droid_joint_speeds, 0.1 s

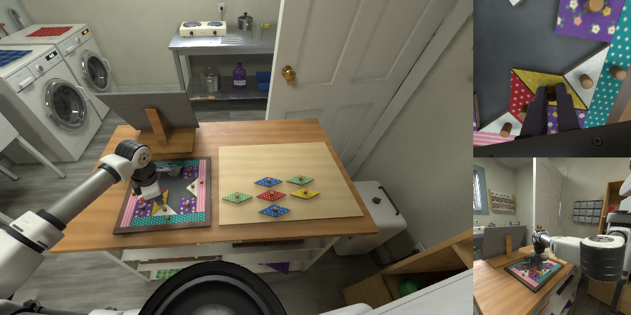R joints -77 86 96 117 96 86 38, 651 133 850, 0 0 -100, -98 -19 0, 11. Torso joints 648. Base. Camera 246 -22 1438, 65 -19 -74, -28 -96 0

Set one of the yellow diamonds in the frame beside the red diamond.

[0.00, 0.00, 0.00, 0.00, 0.00, 0.00, 0.00, 0.76, 0.000, 0.000, 0.000, 0.00]
